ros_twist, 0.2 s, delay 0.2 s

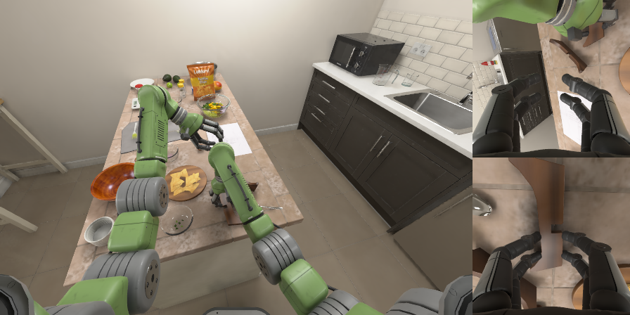R 512 47 16, 0 0 -100, -32 95 0, 29, tips 18 -22 146, 18 24 146, -18 24 146, -18 -24 146. L 639 78 215, 0 -71 -70, 0 70 -71, 31, tips 18 24 147, 18 -24 147, -18 -24 147, -18 24 147. Base. Head 0 45. Camera 117 1 654, 71 0 -71, 0 -100 0

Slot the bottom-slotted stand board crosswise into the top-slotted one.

right_twist: {linear: {x: -0.004, y: -0.006, z: 0.070}, angular: {x: 0.00, y: 0.00, z: -0.04}}
right_gripper: {position: 0.015}
right_thumb: {thumb_x: 0.000, thumb_y: 0.000, thumb_z: 0.000}
right_index: {index_x: 0.000, index_y: 0.000, index_z: 0.000}
right_middle: {middle_x: 0.000, middle_y: 0.000, middle_z: 0.000}
right_ring: {ring_x: 0.000, ring_y: 0.000, ring_z: 0.000}
left_twist: {linear: {x: 0.000, y: 0.000, z: 0.000}, angular: {x: 0.00, y: 0.00, z: 0.00}}
left_gripper: {position: 0.032}
left_thumb: {thumb_x: 0.000, thumb_y: 0.000, thumb_z: 0.000}
left_index: {index_x: 0.000, index_y: 0.000, index_z: 0.000}
left_middle: {middle_x: 0.000, middle_y: 0.000, middle_z: 0.000}
left_ring: {ring_x: 0.000, ring_y: 0.000, ring_z: 0.000}
cmd_vel: {linear: {x: 0.000, y: 0.000}, angular: {z: 0.00}}
head: {pan: 0.00, tilt: 0.00}
